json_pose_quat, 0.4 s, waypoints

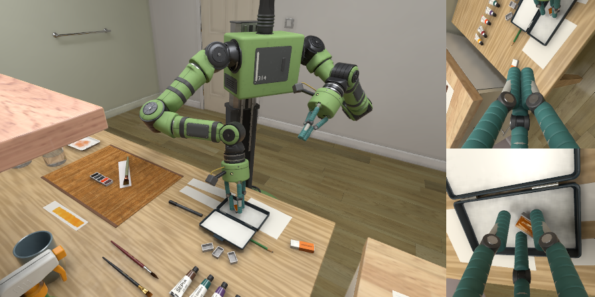R 446 -284 775, 34 -5 -94, -60 -78 -17, 26. L 455 -87 987, 25 -72 -65, -95 -7 -29, 2. Camera 964 -551 1322, -80 33 -51, 38 92 1
{"right": {"position": [0.446, -0.284, 0.775], "rotation": [0.033, -0.929, 0.327, -0.170], "gripper": 0.026}, "left": {"position": [0.455, -0.087, 0.987], "rotation": [0.172, 0.624, -0.659, 0.384], "gripper": 0.002}}

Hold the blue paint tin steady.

{"right": {"position": [0.447, -0.284, 0.781], "rotation": [0.033, -0.929, 0.327, -0.171], "gripper": 0.033}, "left": {"position": [0.455, -0.091, 0.982], "gripper": 0.000}}
